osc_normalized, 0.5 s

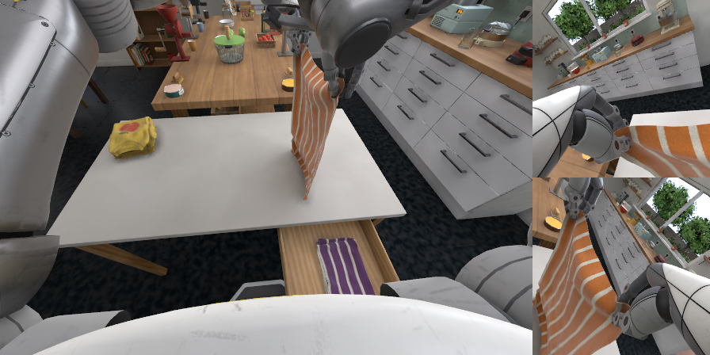R 508 -198 1211, 3 -19 -98, 73 -67 15, 0, tips 19 50 132, 25 60 136, 6 56 134, -11 53 132. L 767 -167 1210, 2 -19 -98, -58 80 -17, 0, tips 18 -47 133, 26 -58 135, 6 -56 135, -11 -52 132. Base. Camera 130 -8 1414, 60 -5 -80, -9 -100 0

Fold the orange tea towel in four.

[-0.031, 0.266, -0.171, 0.053, 0.024, 0.057, 1.00, 0.000, 0.000, 0.000, 0.000, 0.000, 0.000, 0.000, 0.000, 0.000, 0.000, 0.000, 0.000, -0.035, 0.269, -0.171, 0.067, -0.008, -0.054, 1.00, 0.000, 0.006, 0.000, 0.000, 0.000, 0.000, 0.000, 0.000, 0.000, 0.000, 0.000, 0.000, 0.000, 0.000, 0.000]
